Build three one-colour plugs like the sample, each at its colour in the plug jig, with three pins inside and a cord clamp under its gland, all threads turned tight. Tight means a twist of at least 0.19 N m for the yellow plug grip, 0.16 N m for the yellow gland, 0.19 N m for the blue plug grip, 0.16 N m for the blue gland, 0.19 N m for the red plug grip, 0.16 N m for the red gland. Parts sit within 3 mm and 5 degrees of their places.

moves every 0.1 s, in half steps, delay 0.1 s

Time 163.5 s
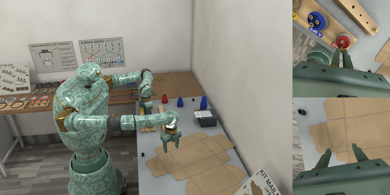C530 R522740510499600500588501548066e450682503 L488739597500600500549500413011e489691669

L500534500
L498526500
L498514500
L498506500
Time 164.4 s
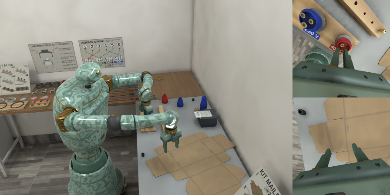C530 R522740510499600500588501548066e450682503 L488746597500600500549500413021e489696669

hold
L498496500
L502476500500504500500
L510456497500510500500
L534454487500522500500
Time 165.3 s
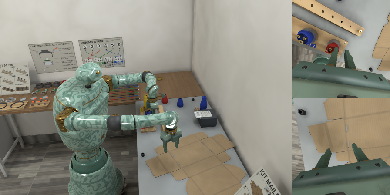C530 R522741510499600500588501548066e450682503 L502737591499600500524501403021e491693663

L588520464500548498500
L567536474498538498500e503552453
L540550484498528498500
L517552493
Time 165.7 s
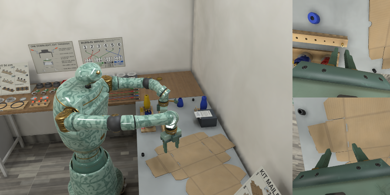C530 R522741510499600500588501548066e450682503 L518743585498600500493500400021e493700651

L506540497499506496500
L500522500
L498508500500500498500
hold
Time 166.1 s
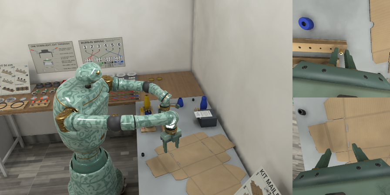C530 R522740510499600500588501548066e450682503 L519750585499600500488500401021e492707650

hold
L500500500500500500479
hold
L498498500
hold
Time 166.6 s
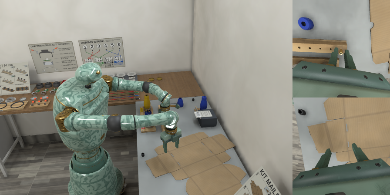C530 R522740510499600500588501548066e450682503 L519750585500600500489500401021e492708650

hold
hold
L500490500
L500472500
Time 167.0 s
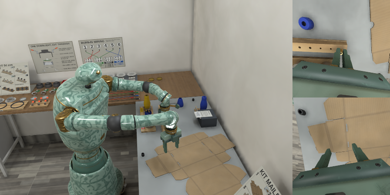C530 R522740510499600500588501548066e450682503 L519750585500600500489500401009e492708650

L498450500
L498430500
L486416504500512500500
L466414513500536500500
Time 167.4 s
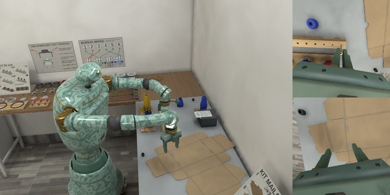C530 R522740510499600500588501548066e450682503 L519738585500600500488500401009e493701650

L441426525500556500500
L420444532500568502500
L410472536500570502500e491480548
L410500536502568502500
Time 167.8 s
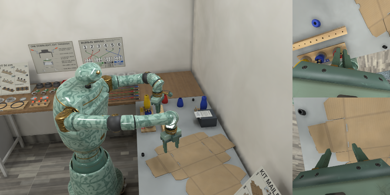C530 R522740510499600500588501548066e450682503 L506725590501600500450500414009e493692656

L426524530502558502500
L454544519500544502500
L479542509500528502500
L492524503
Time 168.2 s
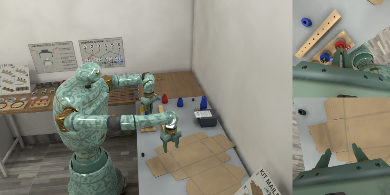C530 R522740510499600500588501548066e450682503 L494730595500600500422500438009e491695663

hold
hold
hold
L498510502
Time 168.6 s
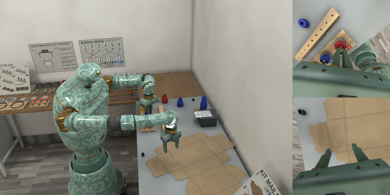C530 R522740510499600500588500548066e450682503 L493732595500600500420500440009e490698664

L498520502
L498522502
L500518500
L498510500
